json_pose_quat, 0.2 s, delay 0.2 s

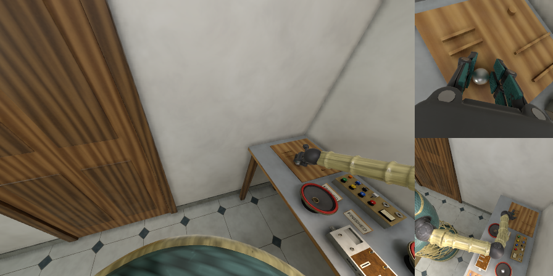R 886 -444 51, 62 -17 -76, -27 -96 0, 37. Base. Camera 133 19 776, 74 18 -65, 24 -97 0
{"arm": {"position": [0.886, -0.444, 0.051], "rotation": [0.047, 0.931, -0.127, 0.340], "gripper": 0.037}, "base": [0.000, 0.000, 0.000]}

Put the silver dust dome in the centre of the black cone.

{"arm": {"position": [0.883, -0.444, 0.061], "gripper": 0.034}}
